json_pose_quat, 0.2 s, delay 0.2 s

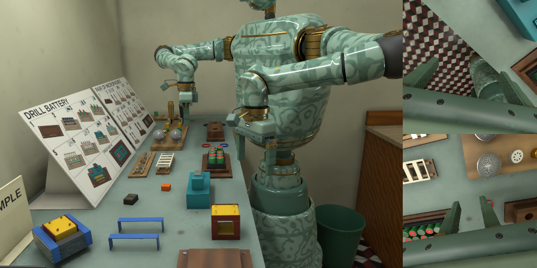R 374 -122 925, 1 -6 -100, -44 -90 5, 35. L 379 310 900, 0 0 -100, 0 -100 0, 110. Base. Camera 828 879 1198, -44 -85 -29, -88 47 -3
{"right": {"position": [0.374, -0.122, 0.925], "rotation": [0.028, 0.974, -0.225, 0.011], "gripper": 0.035}, "left": {"position": [0.379, 0.310, 0.900], "rotation": [0.000, 1.000, 0.000, 0.000], "gripper": 0.110}, "base": [0.000, 0.000, 0.000]}

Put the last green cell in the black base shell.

{"right": {"position": [0.376, -0.227, 0.934], "rotation": [0.045, 0.949, -0.311, 0.016]}}
